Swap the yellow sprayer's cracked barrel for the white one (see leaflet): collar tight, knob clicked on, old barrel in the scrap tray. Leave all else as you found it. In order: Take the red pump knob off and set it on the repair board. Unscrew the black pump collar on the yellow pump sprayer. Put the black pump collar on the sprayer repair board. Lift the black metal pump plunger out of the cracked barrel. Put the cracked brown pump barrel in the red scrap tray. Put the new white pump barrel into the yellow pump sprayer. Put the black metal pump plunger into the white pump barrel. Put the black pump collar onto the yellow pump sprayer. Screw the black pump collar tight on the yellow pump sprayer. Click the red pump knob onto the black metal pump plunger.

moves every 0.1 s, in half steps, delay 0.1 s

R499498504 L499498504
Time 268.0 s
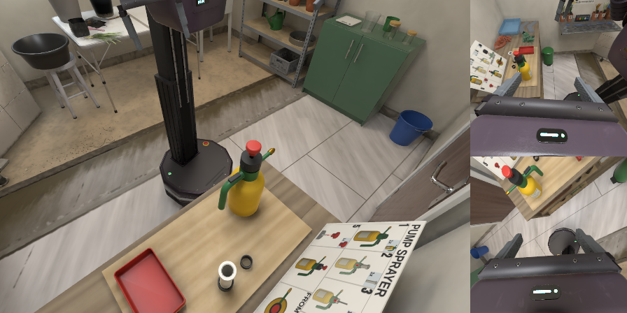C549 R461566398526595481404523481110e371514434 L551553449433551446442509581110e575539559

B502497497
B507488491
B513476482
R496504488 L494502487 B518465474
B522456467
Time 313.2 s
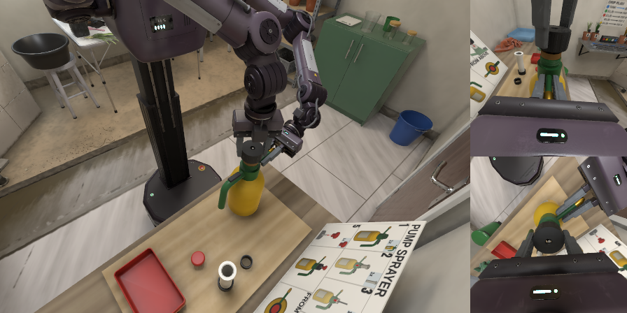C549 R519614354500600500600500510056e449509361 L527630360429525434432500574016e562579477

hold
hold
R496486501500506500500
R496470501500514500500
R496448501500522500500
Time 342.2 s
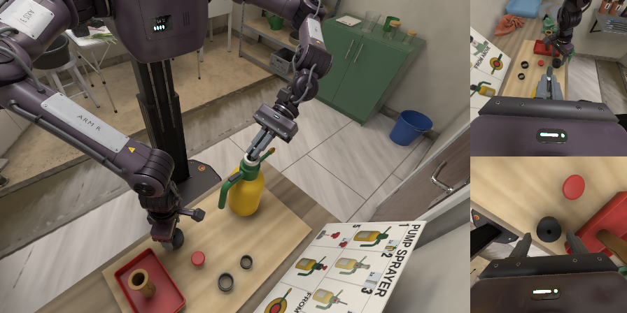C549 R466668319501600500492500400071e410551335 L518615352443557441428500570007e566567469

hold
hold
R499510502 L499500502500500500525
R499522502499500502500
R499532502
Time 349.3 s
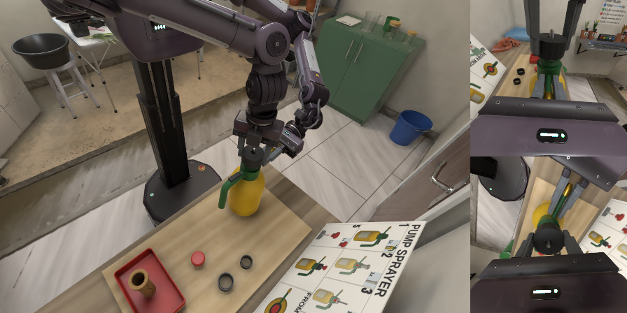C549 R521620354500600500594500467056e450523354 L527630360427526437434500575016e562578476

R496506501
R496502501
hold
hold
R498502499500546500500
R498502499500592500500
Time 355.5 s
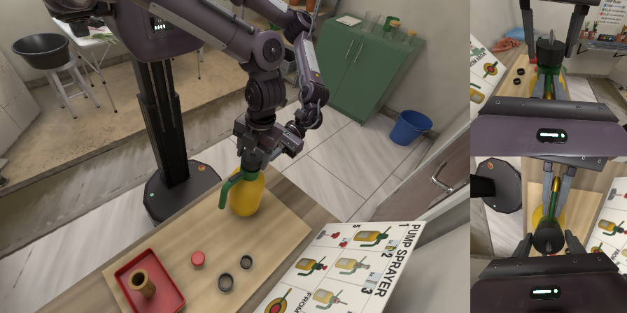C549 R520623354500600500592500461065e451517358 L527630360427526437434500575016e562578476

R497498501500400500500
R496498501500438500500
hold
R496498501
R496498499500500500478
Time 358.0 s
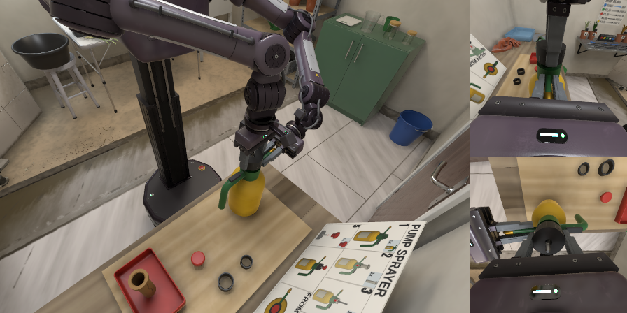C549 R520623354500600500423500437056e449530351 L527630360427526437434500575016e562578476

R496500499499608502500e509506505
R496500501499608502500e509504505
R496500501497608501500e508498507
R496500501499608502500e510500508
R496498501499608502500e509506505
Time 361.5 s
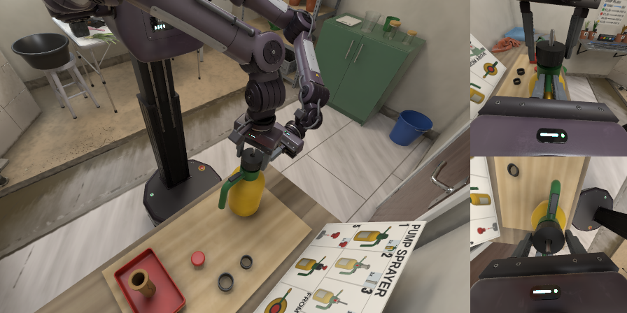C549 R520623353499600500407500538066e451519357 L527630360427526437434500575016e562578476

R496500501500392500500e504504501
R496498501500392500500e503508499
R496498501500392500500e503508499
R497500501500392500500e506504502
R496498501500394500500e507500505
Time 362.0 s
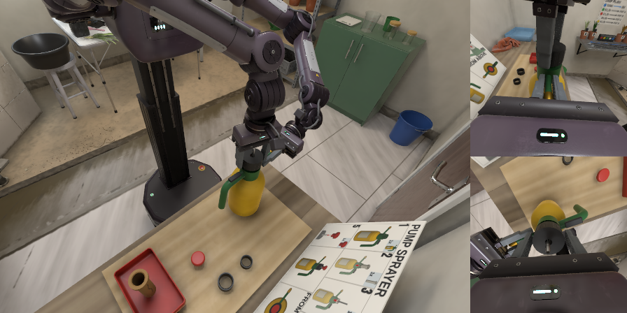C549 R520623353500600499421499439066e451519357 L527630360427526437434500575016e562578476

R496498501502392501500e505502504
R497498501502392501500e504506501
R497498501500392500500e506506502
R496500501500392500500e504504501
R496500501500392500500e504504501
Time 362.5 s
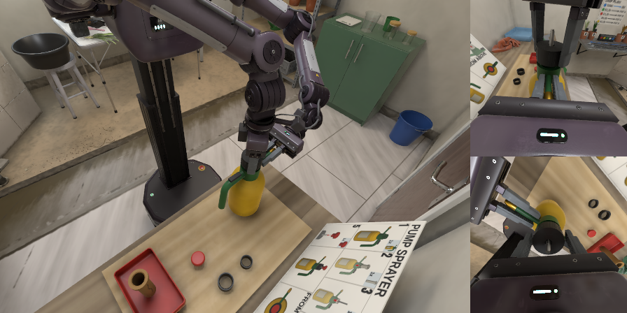C549 R520623353499600500513500401066e451519357 L527630360427526437434500575016e562578476

R496498501500392500500e504504501
R496498501500392500500e504504501
R496498501500392500500e503502503
R496498501502392501500e505502504
R497498501502392501500
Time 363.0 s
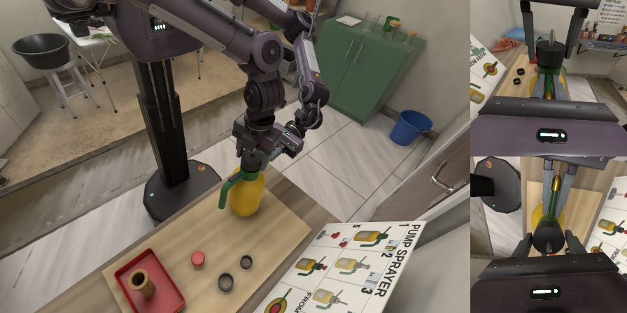C549 R520623353500600500592500461066e451518357 L527630360427526437434500575016e562578476

R497498501500400500500
R496498501500438500500
R496498501
hold
R497500501500500500478
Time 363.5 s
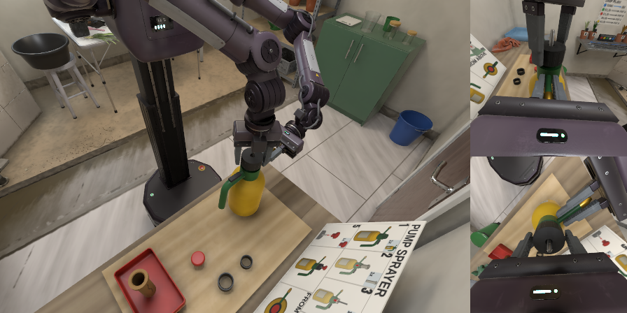C549 R520623353500600500600500508066e452515360 L527630360427526437434500575016e562578476

hold
hold
R496498501
hold
hold
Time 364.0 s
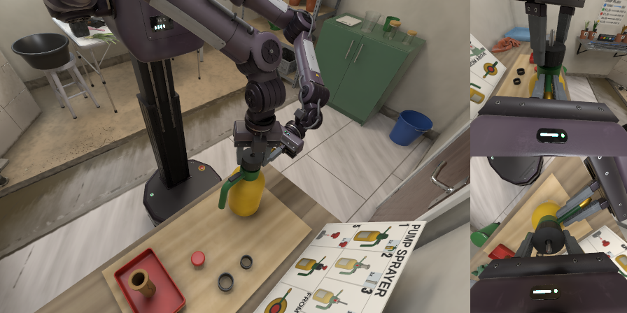C549 R520623353499600500600501508057e452515360 L527630360427526437434500575016e562578476

R496498501501508498500
R496498501501546498500
R497498501500588500500
R497498501500606500500
R496498501498608499500
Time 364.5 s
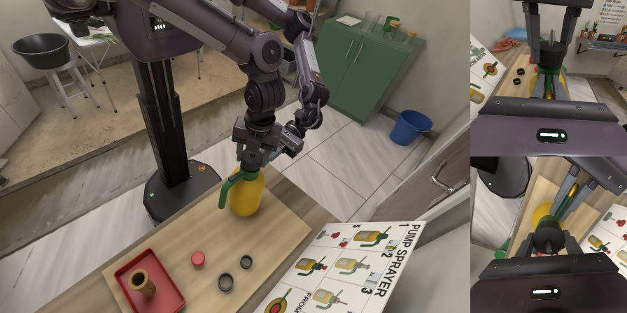C549 R520623353499600500593501463057e452518358 L527630360427526437434500575016e562578476

R496498501498608499500
R496498499498608499500
R496498499498606499500
R496498499498608499500
R496498501498608499500
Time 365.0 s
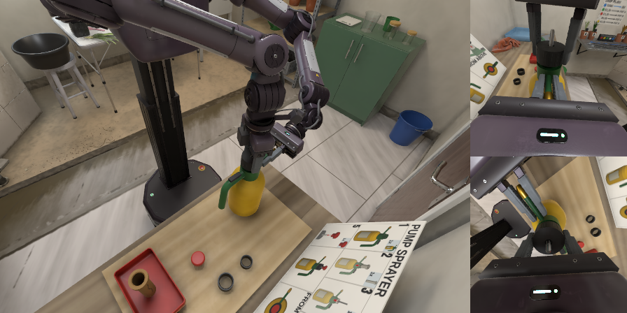C549 R520623353500600500516500401057e450526353 L527630360427526437434500575016e562578476

R496498501498608499500e503518497
R496498501498608499500e506508502
R496498501498608499500e507502505
R496498499497608501500e509504505
R496498499499608502500e509504505
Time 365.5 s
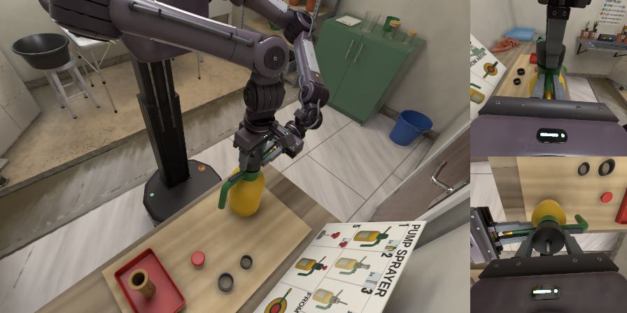C549 R520623354500600500416500445057e449530351 L527630360427526436434500575016e562578476

R496498499497608501500e507504505
R496498501497608501500e507506505
R496498501500608500500e510498508
R496498501500608500500e508496507
R496498501499608502500e509504505
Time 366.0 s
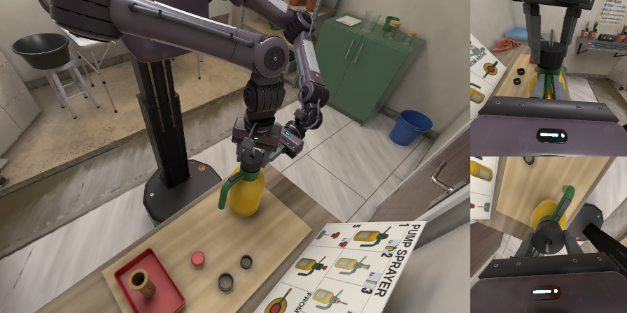C549 R520624353500600500406500535057e449530351 L527630359427526437434500575016e562578476

R496498501499608502500e509504505
R496498501500608500500e507502505
R496498501500608500500e507504505
R496498501500608500500e507504505
R496498501500610500500e506508502
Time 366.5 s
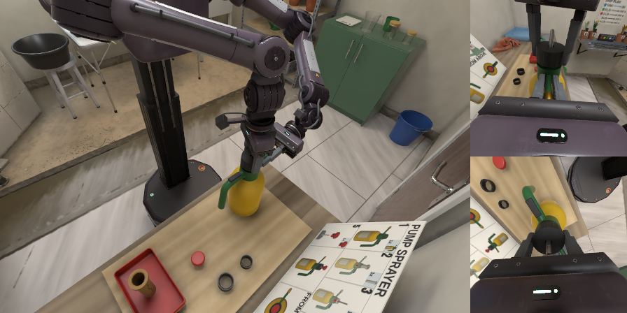C549 R520624353500600499483501598057e449531351 L527630360427526437434500575016e562578476

R496498501500608500500e504506501
R496498501500600500500e506508502
R496498501500562500500
hold
hold
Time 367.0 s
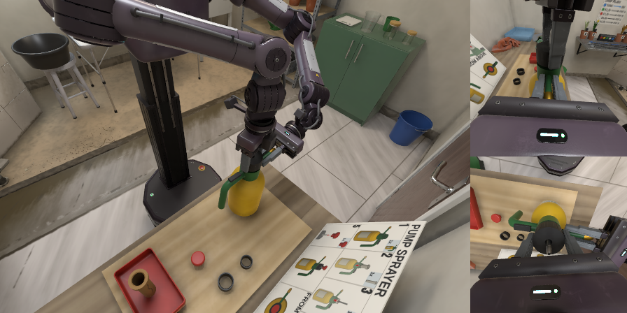C549 R520624353500600500558501581057e449532350 L527630360427526437434500576016e562578475

R496498501500500500500
hold
R496498501500500500514
R496498501500500500509
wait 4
R497498503500492500500
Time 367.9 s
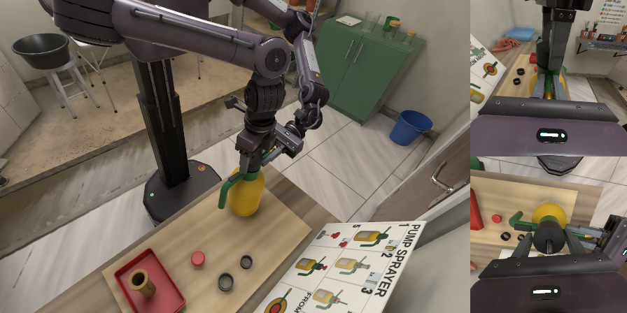C549 R520624353500600500559501581066e449532350 L527630360427526437434500576016e562578476

R497498503500454500500
R497500501500414500500e507480511
R496500501502396501500
R496498501502392501500e509472516
R496498501500392500500
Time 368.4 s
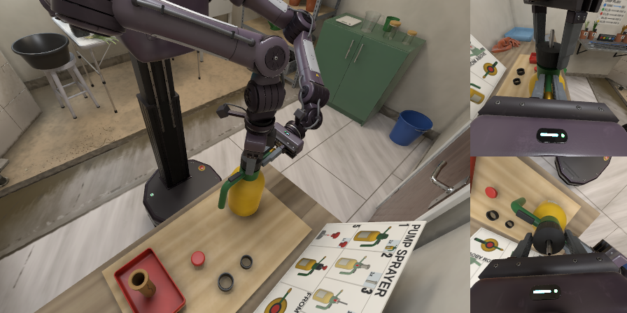C549 R520624353499600500497500600066e450526353 L527630360427526437434500576016e562578476

R497498501500392500500
R497498501501392498500e510472520
R496498501501392498500
R496498501500392500500e507490511
R496498499500394500500e506504502
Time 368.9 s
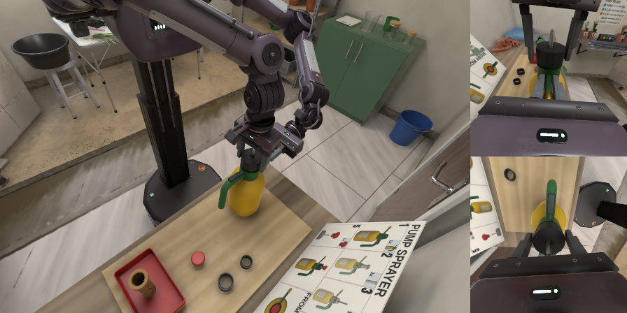C549 R520624353500600500412500547066e451519357 L527630360427526437434500576016e562578476

R496500501500394500500e504506501
R497498501500392500500e505504504
R497498501500392500500e506504502
R496498501500392500500e504506499
R496500501500392500500e503508499
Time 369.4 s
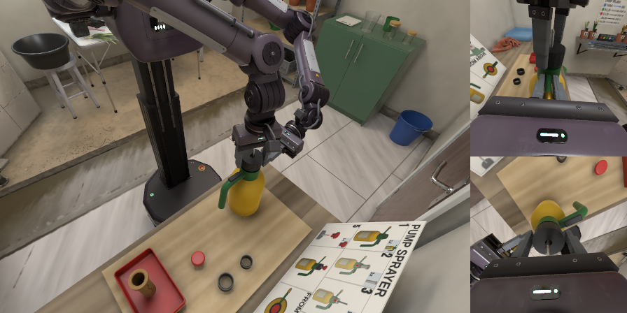C549 R520624353499600500415499448066e451519357 L527630360427526437434500576016e562578475

R496498501500392500500e504506501
R496498501500392500500e505500504
R497498501500392500500e505500504
R497498501500392500500e504504501
R496498501500392500500e503508499
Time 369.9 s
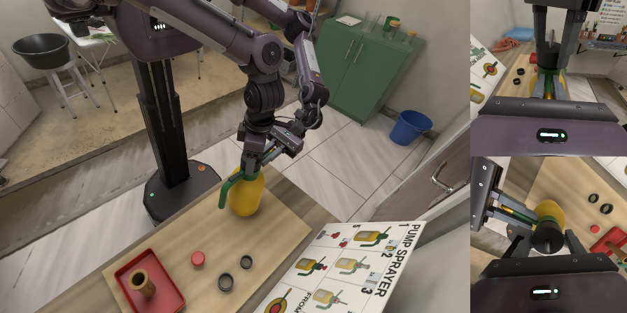C549 R520624353500600499502499400066e451519357 L527630360427526437434500576016e562578475

R496500501502392501500e504510499
R496500501502392501500e505502504
R496498501500392500500e507500505
R497498501500400500500e504506501
R496500501500438500500
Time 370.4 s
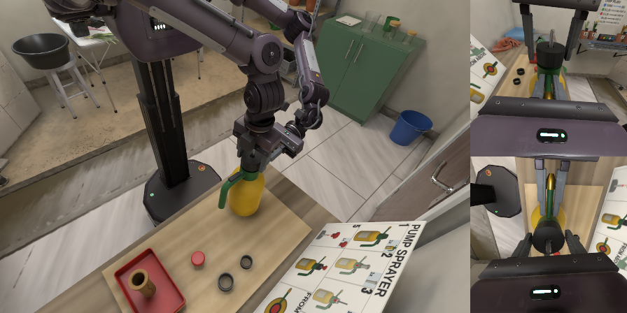C549 R520624353500600500587500451066e451519357 L527630360427526437434500576016e562578475

hold
hold
R497498501500500500478
hold
hold
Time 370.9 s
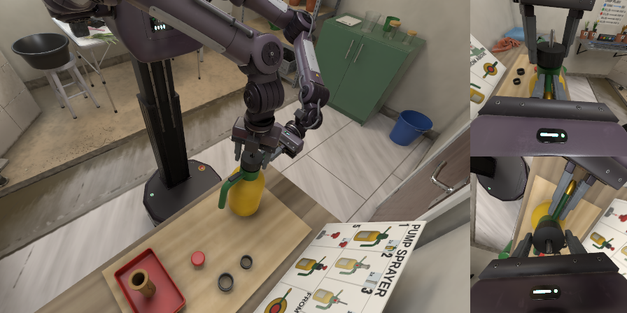C549 R520624353500600500595500467066e451519357 L527630360427526437434500576016e562578476

hold
hold
hold
R496498501500508500500
R496498501500546500500
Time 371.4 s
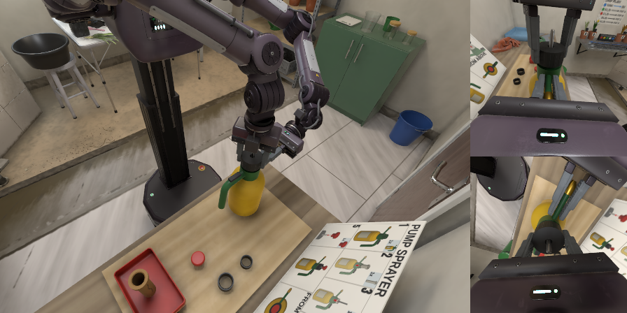C549 R520624353500600500594500465056e451519357 L527630360427526437434500576016e562578476

R496498501500586500500
R496498501501602498500
R498498499501606498500
R498498499500606500500
R497500501498606499500
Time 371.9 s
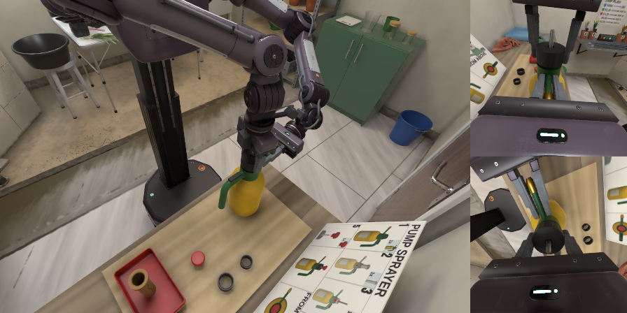C549 R520624353499600500537500407056e450525353 L527630360427526437434500575016e562578476

R497500501499606497500
R496498499499606497500e500520494
R496498499498606499500e503512499
R496498499498606499500e509502505
R496498499498606499500e507502505
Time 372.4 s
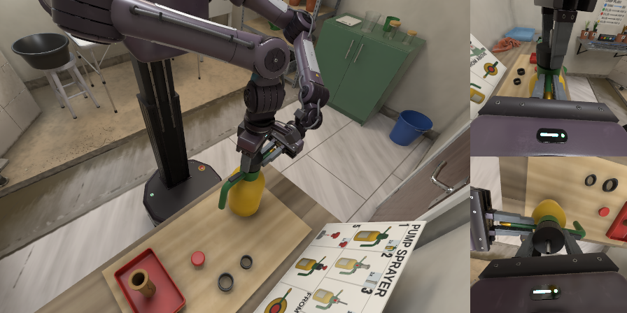C549 R520624353500600500432500426056e449531351 L527630359427526436434500575016e562578476

R496498499498606499500e509502505
R496498499498606499500e507502505
R496498499498604499500e509502505
R496498499497590501500e507504505
R494498498499574502500e509504505
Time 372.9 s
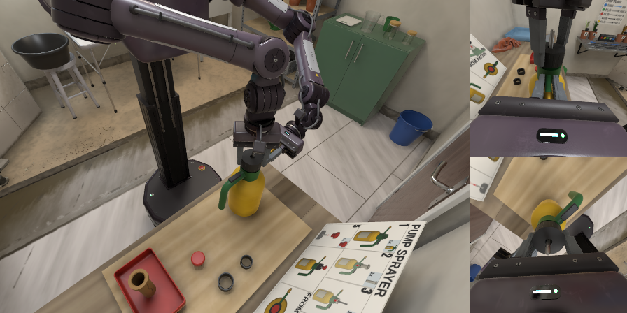C549 R520624354500600500401500514056e449531350 L527630359427526436434500575016e562578476

R494498498500568500500e507502505
R494498498500564500500e508494507
R496498499500540500500
hold
R497498497497508501500
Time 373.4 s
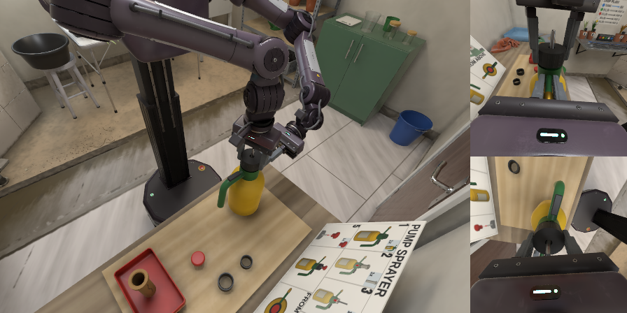C549 R520624354500600501415500552056e449530351 L527630359426526438435500576016e562578475

hold
hold
R497498497500506500514
hold
hold
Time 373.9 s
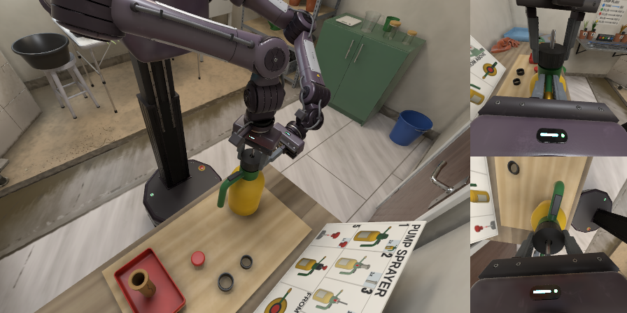C549 R520624354500600500415500553055e449530351 L527630359426526437435500576016e562578475

hold
hold
hold
R497496501
R496480501
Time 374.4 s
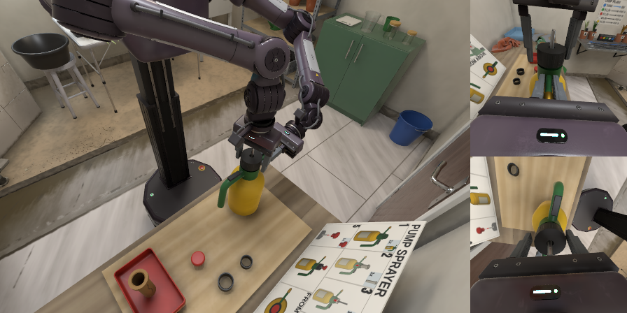C549 R520624353500600500416500555069e449530351 L527630360427526437434500576016e562578476

R496460501
R496440501498498499500e499454515
R494426498494494500500e497440520
R485428488488486498500e486440516
R472442471482476498500e474448508
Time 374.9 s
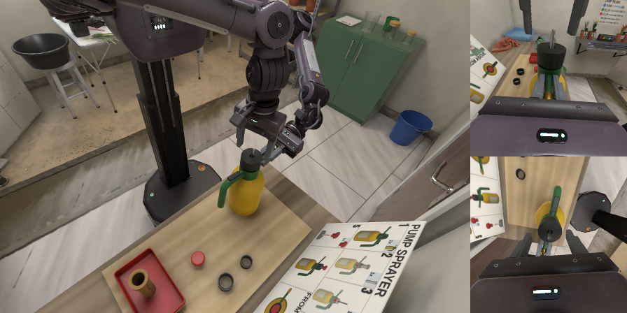C549 R520610353500600497415502552069e448521353 L527630360427526437435500576016e562578475

R450468449477472498500e456462493
R433492432477472498500e442474479
R427504425477472498500e433482474
R427504423478472496500e430488475
R430508429478472496500e429494479
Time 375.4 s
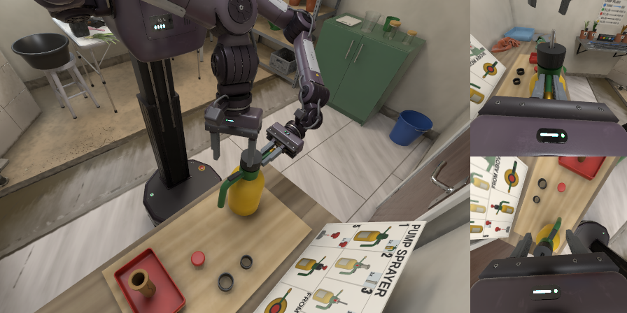C549 R505605336506597476404512526069e433510350 L527630360427526437435500576016e562578475

R433512432475472498500e433502481
R440522436475470498500e433522472
R448532443477470498497e432544465
R453542452477472498500e435558467
R463548461476472496500e438566472
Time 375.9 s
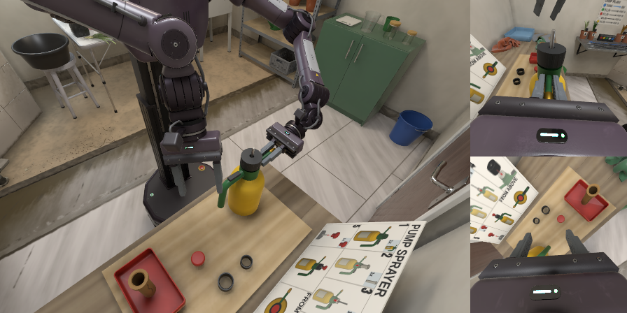C549 R489611318517589459402517495069e412514343 L527630360427526437435500576016e562578475

R471556469476472496497e443572476
R478562473476472496500e447576481
R486568480476472496500e450582486
R489576488475472498500e452590492
R494584492476472496500e455588501
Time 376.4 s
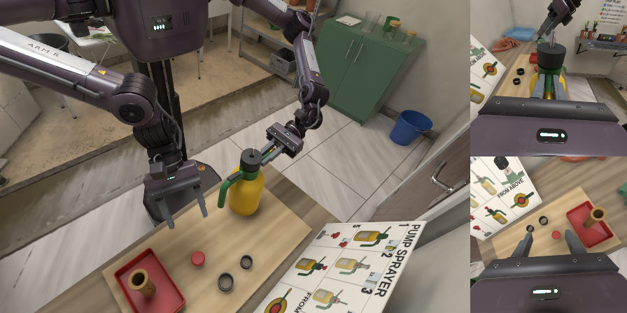C549 R483629310533578447408515465066e395534337 L527630360427526437435500576016e562578476

R498590495478470496500e465582504
R499592496478470496500e483576507
R501590496476470496500e495572507
R501588498476472496500e507578509
R502580501479474495500e511576512
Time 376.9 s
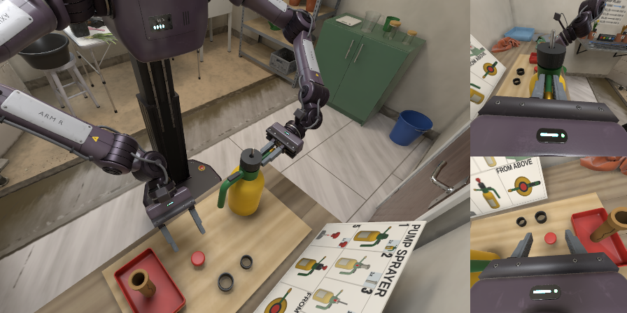C549 R482654308549565442421505439066e387555338 L527630360427526437435500576016e562578475

R504558501483478494500e508562513
R504534501489486496500e507544511
R503518503494492498500
hold
R501500503
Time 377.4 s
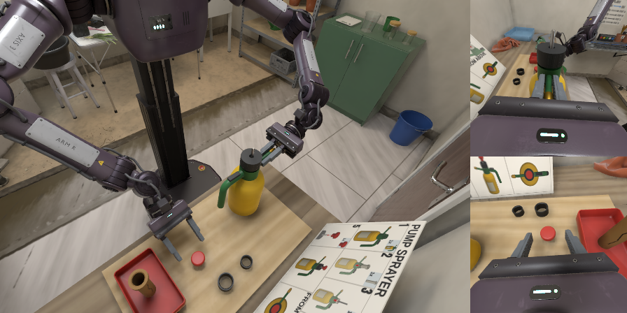C549 R482666308558558443430499429066e388569341 L527630360427526437435500576016e562578475

hold
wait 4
R501498503
R503498503
hold
hold
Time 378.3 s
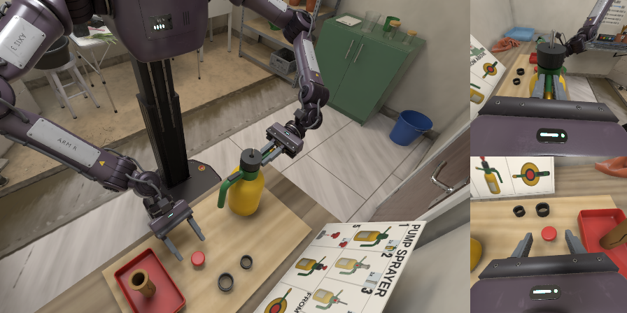C549 R482667308558558443430500428066e389569341 L527630360427526437435500576016e562578475

hold
R506510494500500500493
R514522486
R521530482
R522534480
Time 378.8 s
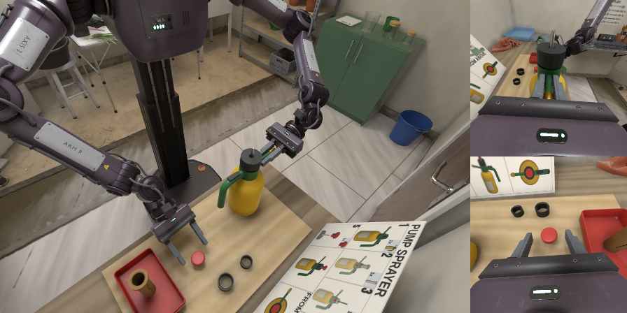C549 R485670305558558443430500429066e391571341 L527630360427526437434500576016e562578475

R519530483
R512522489
R508510494
R503504499
hold
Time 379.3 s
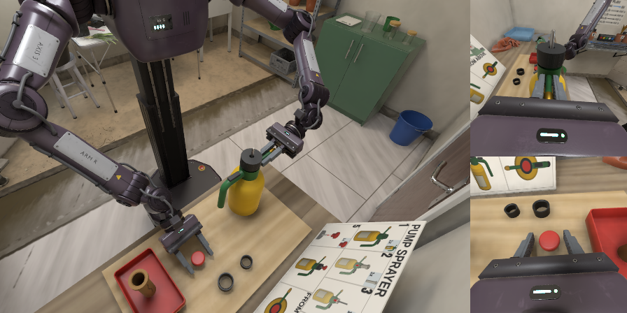C549 R489676301558558443430500428059e398577342 L527630360427526437435500576016e562578475

hold
hold
R497498501500500500466
hold
hold
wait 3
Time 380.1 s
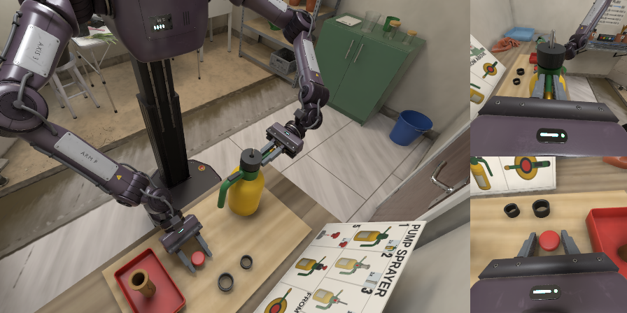C549 R489677302558558443430500428043e399577342 L527630360427526437435500576016e562578475

hold
hold
R499488502498500499490
R499472502
R499454502500498500500
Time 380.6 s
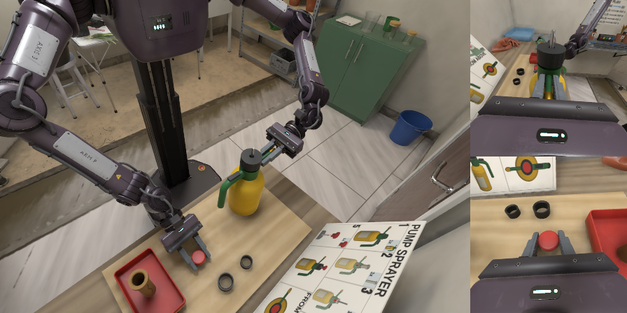C549 R489675302558557443430500428038e398576342 L527630360427526437435500576016e562578475

R499436504500496500500
R501418504500492500500
R504404508501490498500
R504396508500488500500e457442495
R503396510500488500500e458444500
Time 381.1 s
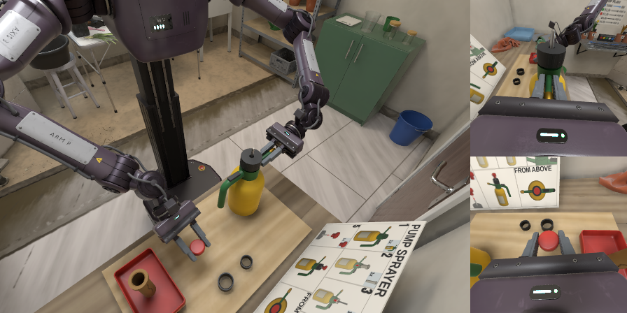C549 R490651303563557447436500423038e385562339 L527630360427526437435500576016e562578475

R503396510500486500500e458448504
R505396510500486500500
R507396517502486501500
R510398527502486501500
R518404540500486500500
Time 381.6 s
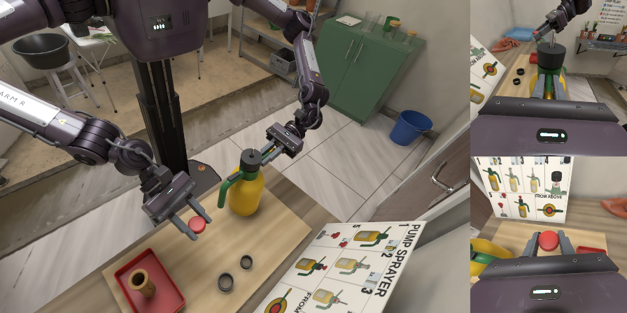C549 R491625306568557455445500416038e375551342 L527630360427526437435500576016e562578475

R525416555500484500500
R529430569500482500500
R533446582500482500500
R535462589500484500500e526484488
R538476592500486500500e538486482
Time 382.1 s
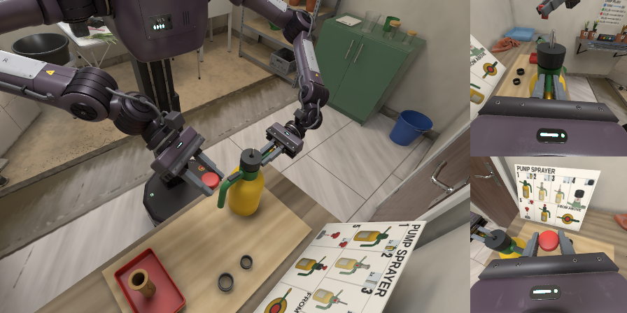C549 R499606324575557466459500409038e372546343 L527630360427526437434500576016e562578475

R538488592500488500500e545496480
R536494589500488500500e549500481
R527498573500490500500e544498484
R516500550500492500500e532498488
R509500529e521500495
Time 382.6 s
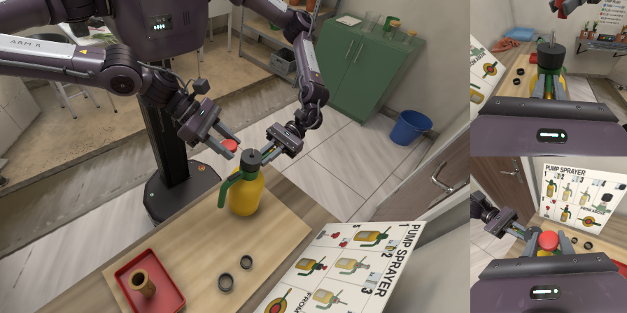C549 R508603347578558475470500405038e384544338 L527630360427526437435500576016e562578475

R504498514501498498500e510502495
R500498506e504498499
Re503500499
hold
hold
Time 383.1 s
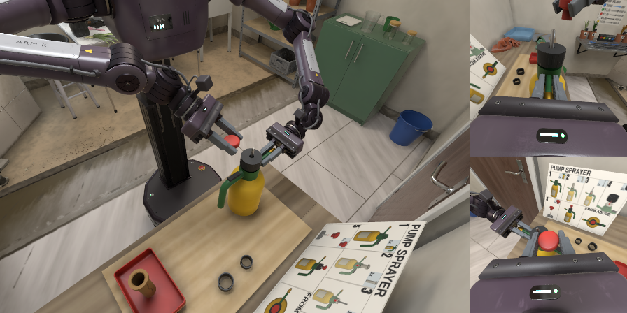C549 R509603349578557476471500404038e385544338 L527630360427526437435500576016e562578475

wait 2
R517498506
R537498511
R550500514
R556500516
R546504514
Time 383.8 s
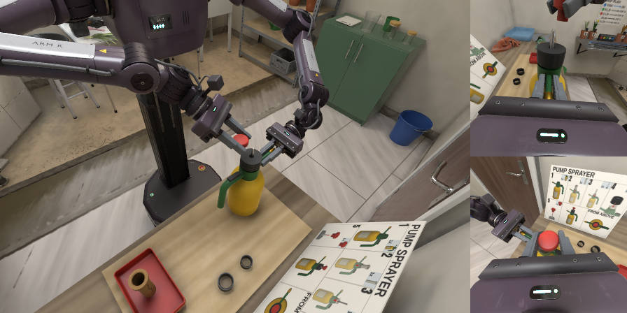C549 R516603351578557476470500404038e394544336 L527630360427526437434500576016e562578475

R528506510
R511510506
R499514502500500500500
R496518501
R497520501
